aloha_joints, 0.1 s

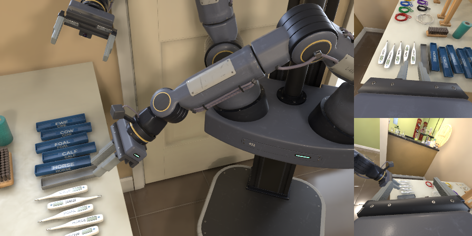R joints 74 -4 -10 109 72 89 30, 297 -495 286, 94 25 -22, 32 -86 40, 110. L joints -54 73 5 67 103 -13 68, 455 -399 75, 47 -64 -61, -80 -60 1, 26. Torso joints 441. Camera 939 -31 721, -71 -25 -65, -33 94 -1
[-0.941, 1.267, 0.081, 1.177, 1.793, -0.232, 1.180, 0.23, 1.284, -0.071, -0.183, 1.906, 1.254, 1.547, 0.523, 1.00, 0.441]

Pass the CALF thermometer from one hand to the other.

[-0.940, 1.268, 0.080, 1.176, 1.792, -0.230, 1.181, 0.23, 1.284, -0.070, -0.183, 1.906, 1.254, 1.547, 0.523, 1.00, 0.441]
